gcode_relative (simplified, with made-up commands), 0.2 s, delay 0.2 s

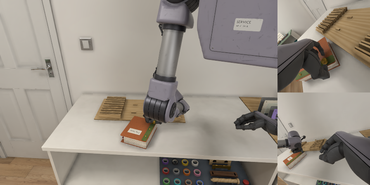R 212 -17 194, -19 83 -53, 92 34 20, 4, tips 15 37 125, 21 57 125, 5 57 125, -12 57 122, -30 58 110. L 218 390 55, 2 0 -100, 21 -98 0, 18, tips 16 -23 109, 23 -70 109, 5 -44 74, -11 -40 66, -27 -38 59. Base. Camera -551 30 690, 77 45 -46, 50 -87 -2

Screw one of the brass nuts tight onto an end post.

T2 G91 G1 X0.1 Y-1.7 Z0.7 A0.1 B-0.1 C16.5 S19.0
